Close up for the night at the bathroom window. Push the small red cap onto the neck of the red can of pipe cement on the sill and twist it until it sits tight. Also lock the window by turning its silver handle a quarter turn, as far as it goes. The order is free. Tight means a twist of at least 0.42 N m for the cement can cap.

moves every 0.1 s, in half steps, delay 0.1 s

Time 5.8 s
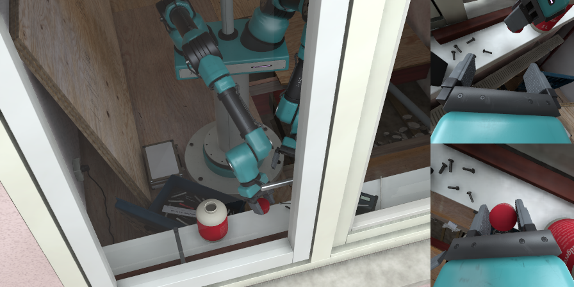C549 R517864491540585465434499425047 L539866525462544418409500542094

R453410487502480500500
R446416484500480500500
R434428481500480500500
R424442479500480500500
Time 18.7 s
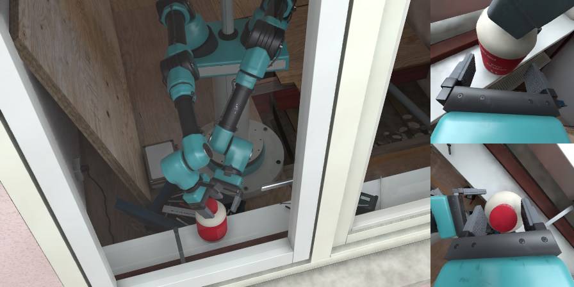C549 R477848480550585482466500406066 L480869494462543418409500542094

R500504498500504500460 L491516479
R500508498500506500460 L487516476
R500510500500510500460 L489508476
R500510498500522500490 L491506481
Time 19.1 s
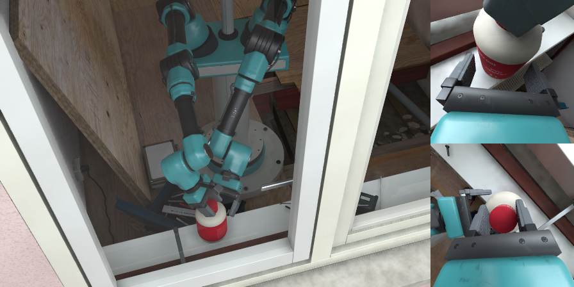C549 R478848480550585481464500407048 L479871490462543418409500542094

R499510496500536500490 L492504483
R499510496500542502490 L494502487
R498512498500542502500 L495502489
R498512498500542502500 L495500489
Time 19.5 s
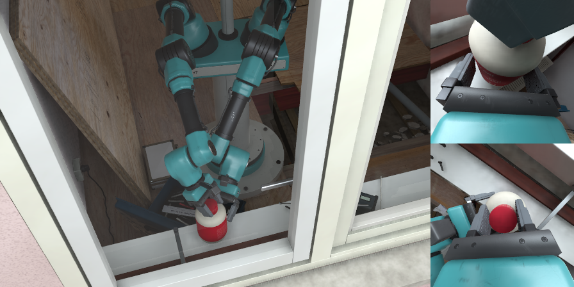C549 R477848479544585470443500418047 L477872487462543418409500542094

R498512498500542502500 L494500487
R498512500500536502500
R502514502502528500500
R502514502502524500500
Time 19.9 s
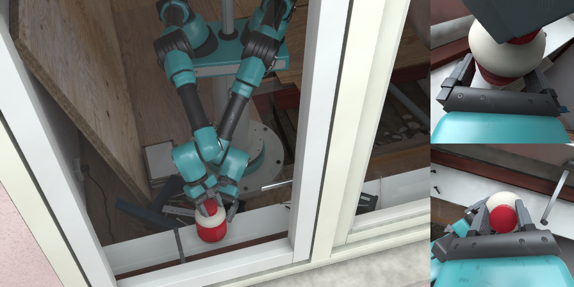C549 R476848478533584458422500437047 L476872486462543418409500542094

R504514503502524500500
hold
hold
hold
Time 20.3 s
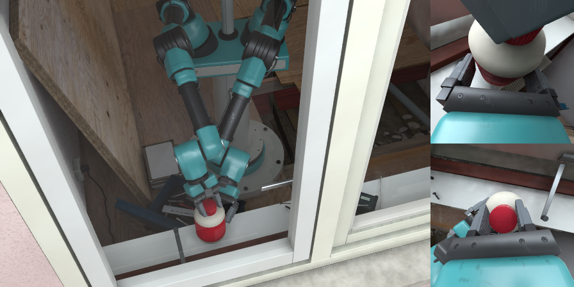C549 R475848478530584455418499443047 L476872486459543420411500545094

R506516501502512498500 L509502507
R506516501502514498500 L517500525
R504514501500512500500 L523498540
L524494544
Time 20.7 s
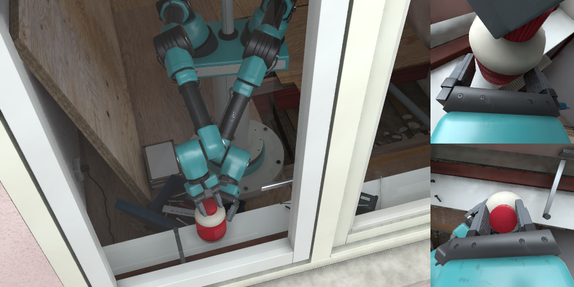C549 R476848478529585455416501446047 L477872487460543419410500544094

R502510500 L521494537
R502504500502504502515 L514496528
R500500500 L509496521
R500496500 L508496515
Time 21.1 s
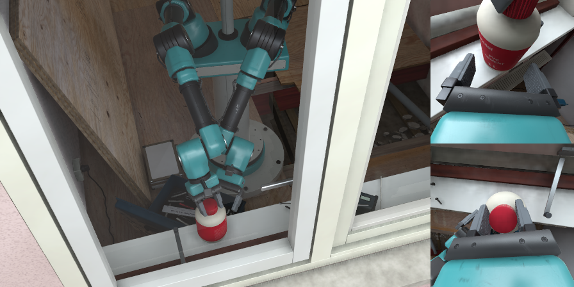C549 R476848478527585454414500450047 L481871496462543418409500542094

hold
hold
hold
hold
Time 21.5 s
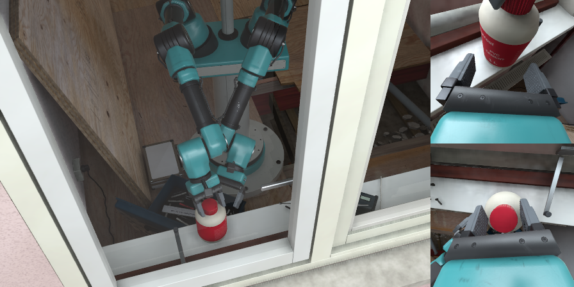C549 R476848478526585454413500451062 L482870498462543418409500542094

hold
R495476505498498500500 L508484513502502498500
R490452513 L519464525503506496500
R472432528 L527444524498518486500
R451430544502502500500 L534438515494534473500
